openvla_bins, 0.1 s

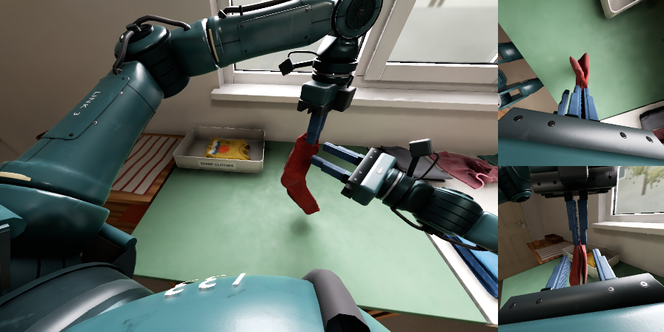R 169 -27 379, -70 -48 53, 70 -58 42, 44. L 145 -65 377, 1 75 66, 71 -47 53, 3. Base. Head 22 42. Camera 495, 0 -74 -67

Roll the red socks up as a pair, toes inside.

128 128 128 128 128 128 101 132 131 125 128 128 128 0 128 128 128 128 128
